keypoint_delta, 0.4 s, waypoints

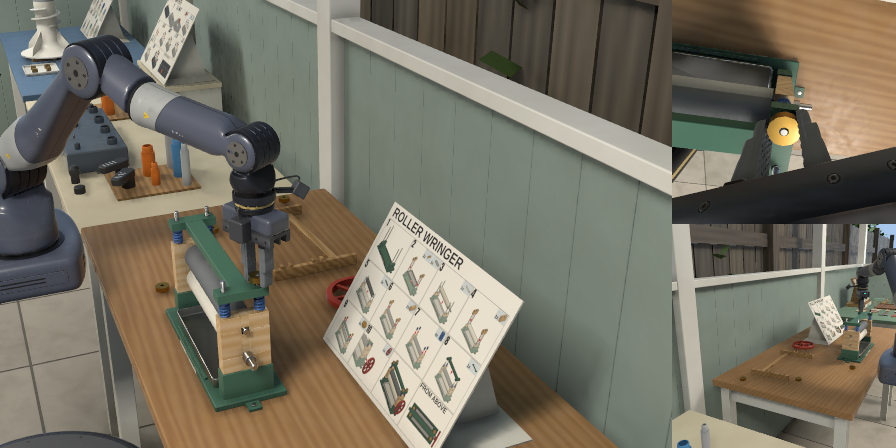R -133 669 1300, 0 100 0, 75 0 -66, 27. Base. Camera 898, 0 41 91, 100 1 0

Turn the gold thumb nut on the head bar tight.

R500501500536499489463499511 B500500500
